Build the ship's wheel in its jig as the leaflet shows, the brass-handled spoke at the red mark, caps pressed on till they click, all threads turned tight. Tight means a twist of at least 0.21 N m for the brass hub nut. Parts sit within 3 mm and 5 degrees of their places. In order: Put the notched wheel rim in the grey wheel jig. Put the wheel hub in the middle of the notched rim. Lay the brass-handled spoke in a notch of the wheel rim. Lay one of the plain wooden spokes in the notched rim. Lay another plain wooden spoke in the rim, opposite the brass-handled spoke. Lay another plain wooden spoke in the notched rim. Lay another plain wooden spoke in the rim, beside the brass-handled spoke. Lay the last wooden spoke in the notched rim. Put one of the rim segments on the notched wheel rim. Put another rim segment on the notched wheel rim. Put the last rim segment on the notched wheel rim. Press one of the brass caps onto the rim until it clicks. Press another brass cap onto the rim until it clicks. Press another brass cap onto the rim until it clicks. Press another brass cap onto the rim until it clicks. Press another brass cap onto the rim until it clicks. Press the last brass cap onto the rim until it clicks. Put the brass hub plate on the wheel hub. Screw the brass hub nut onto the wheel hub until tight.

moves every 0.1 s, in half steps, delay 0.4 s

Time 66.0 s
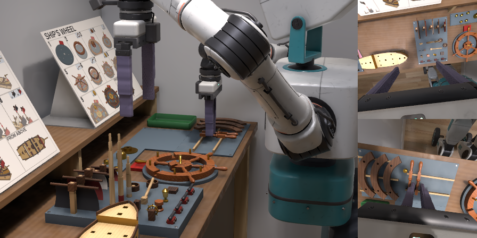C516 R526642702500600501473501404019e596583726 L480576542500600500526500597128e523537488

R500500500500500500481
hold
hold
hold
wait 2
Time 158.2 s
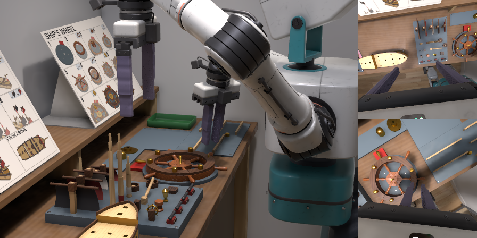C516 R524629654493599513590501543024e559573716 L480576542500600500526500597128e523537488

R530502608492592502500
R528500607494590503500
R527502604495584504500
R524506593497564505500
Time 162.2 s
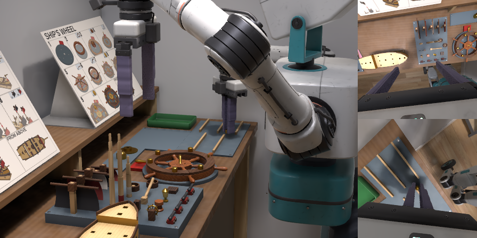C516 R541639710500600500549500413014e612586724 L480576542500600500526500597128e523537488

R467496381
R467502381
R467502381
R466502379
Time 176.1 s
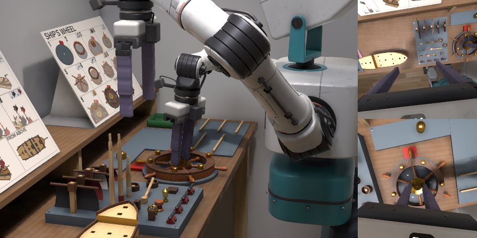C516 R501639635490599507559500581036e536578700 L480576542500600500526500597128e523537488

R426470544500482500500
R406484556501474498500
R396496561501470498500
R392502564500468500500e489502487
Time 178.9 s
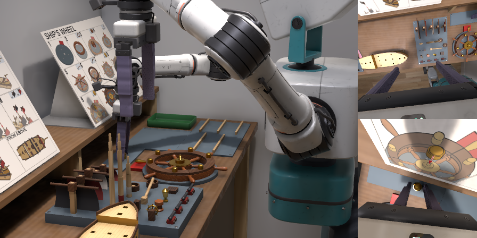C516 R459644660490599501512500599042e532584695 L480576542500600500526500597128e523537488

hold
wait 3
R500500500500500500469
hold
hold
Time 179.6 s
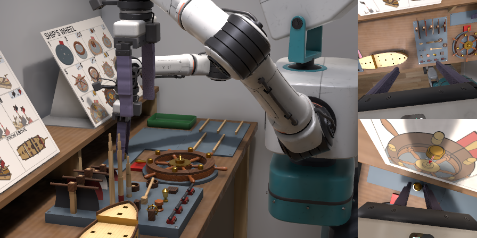C516 R459644661490599501512500599042e532584695 L480576542500600500526500597128e523537488

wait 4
R500484500
R501466498
R508444493
R524434486500502500500
R548442471500506500500
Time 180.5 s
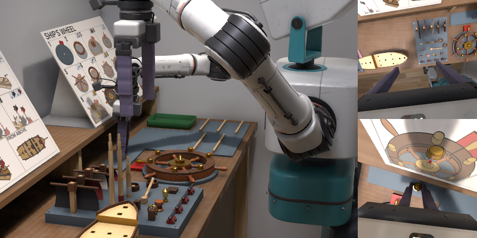C516 R459644661490599501512500599028e532583695 L480576542500600500526500597128e523537488

R571462457500508500500
R587480450501508498500
R594492444499508497500
R597500444499508497500
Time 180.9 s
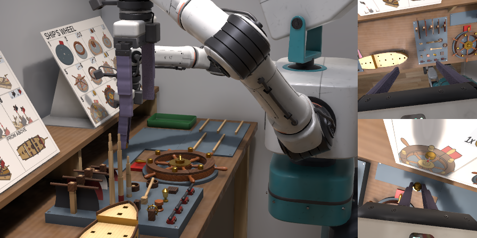C516 R462632658489599502514500599028e534577696 L480576542500600500526500597128e523537488

R594502444499508497500e512490511
R584502450497506496500
R570506459499504497500
R550508471
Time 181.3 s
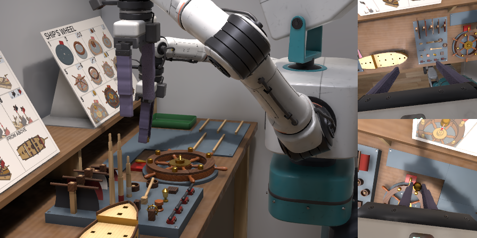C516 R481628647489599503520499598028e538576701 L480576542500600500526500597128e523537488

R532510479498502499500
R516512488
R505512496
R500508500
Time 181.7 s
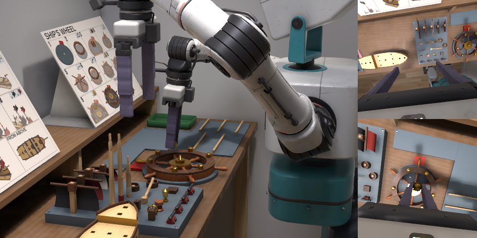C516 R498629637489599503523499597028e538574701 L480576542500600500526500597128e523537488

hold
hold
hold
hold
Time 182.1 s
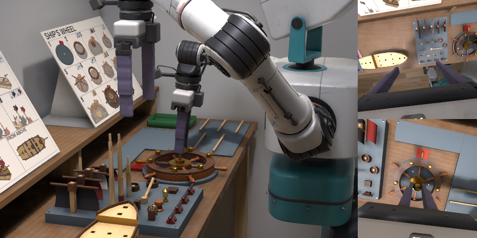C516 R501631635490599503524500597028e538575701 L480576542500600500526500597128e523537488

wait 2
R500504500
R500506500
R500508500
R500508500
R500508500
R500508500
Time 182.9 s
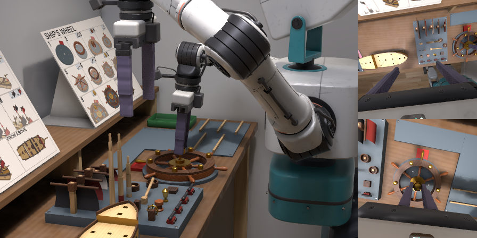C516 R501632635490599502524500597028e538576701 L480576542500600500526500597128e523537488

R500506500
R500506500
R500506500
R500504500
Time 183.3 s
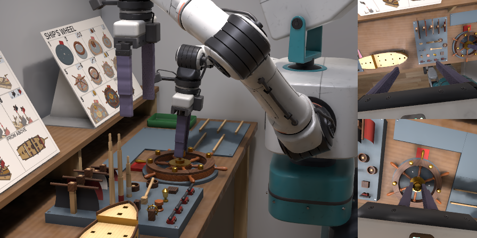C516 R501634635490599503524500597028e538577701 L480576542500600500526500597128e523537488

hold
hold
R500504500500546500500
R500504500500592500500
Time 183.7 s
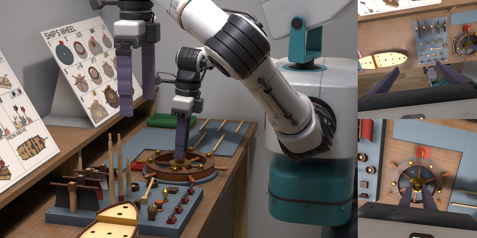C516 R501635635490599503524500597028e538577702 L480576542500600500526500597128e523537488

R500504500500610500500
R500504500500612500500e487482482
R500504500500612500500
R500504500500614500500
R500504500500614500500
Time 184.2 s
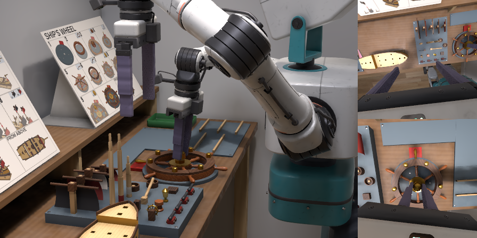C516 R501635635491599506555500584028e537576700 L480576542500600500526500597128e523537488

R500504500500612500500
R499504502500612500500
R499504502500612500500
R499504502500612500500e508488507
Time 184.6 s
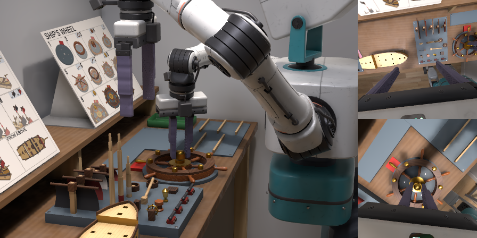C516 R501635635500599511600500504028e534573695 L480576542500600500526500597128e523537488

R499504502500612500500
R500504500500614500500
R499504502500614500500
R499504502500612500500
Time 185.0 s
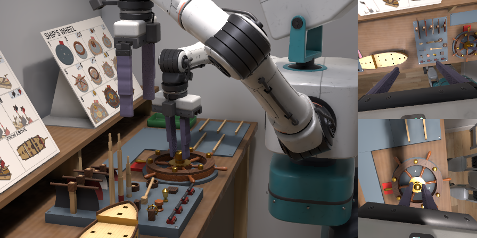C516 R501635635507599508577500437028e533573695 L480576542500600500526500597128e523537488

R499504502500612500500
R500504500500612500500
R500504500500612500500
R500504500500612500500e523482517
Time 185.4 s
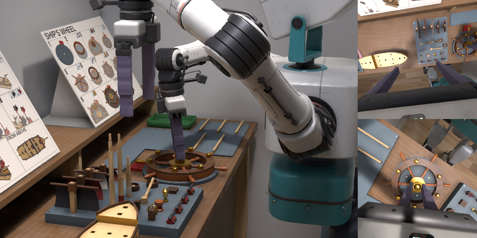C516 R501635635511599500504500400028e536571697 L480576542500600500526500597128e523537488

R499504502500614500500
R500504500500614500500
R502504501501604498510
R502504501501564498509
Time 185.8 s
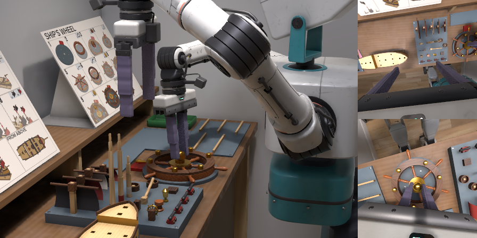C516 R501635635506599492422500438028e541568702 L480576542500600500526500597128e523537488

R502504501500524500500
hold
R500500500500492500500
R498500499500452500500
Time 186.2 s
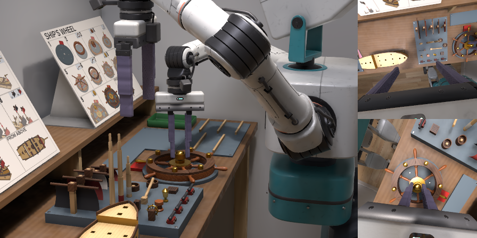C516 R501635635499599490401500510028e545565704 L480576542500600500526500597128e523537488

R498500499503408499500
R500500500503386499500
R500500500502382501500e481510485
R500500500501382503500
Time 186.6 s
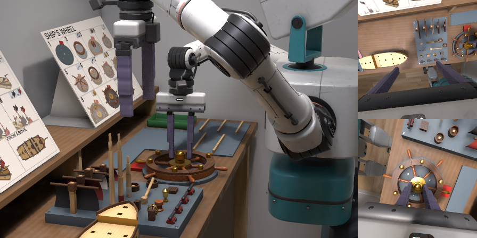C516 R501636635499599490401500513037e545565704 L480576542500600500526500597128e523537488

R500500500501382503500
R500502500501384503500
R500500500501384503500
R500500500501384503500
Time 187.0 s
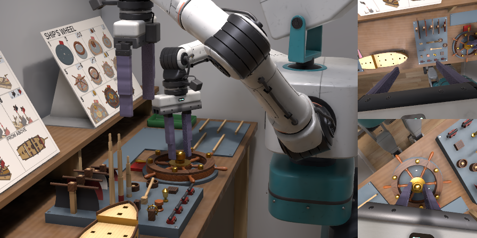C516 R501636635506600493420500439037e541568701 L480576542500600500526500597128e523537488

R500500500498382504500e494506494
R500502500499382502500
R500500500499384502500
R500500500497384501500
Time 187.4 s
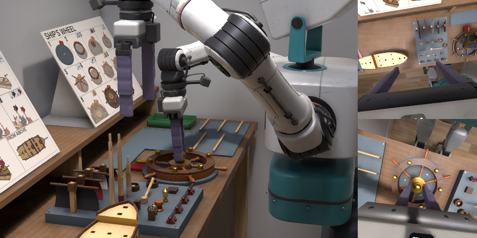C516 R501636635507600501508500400037e536572698 L480576542500600500526500597128e523537488

R500500500497384501500
R500500500497382501500e503506504
R500500500497382501500
R500500500498384499500
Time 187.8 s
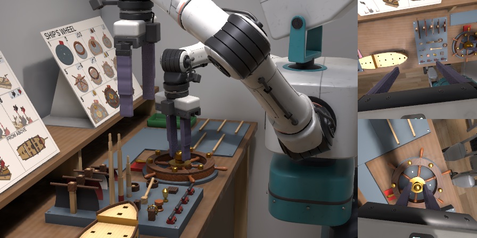C516 R501636635503600505582500443037e536574698 L480576542500600500526500597128e523537488

R500500500498384499500
R500500500498382499500
R500500500498382499500
R500500500499384497500e503504504
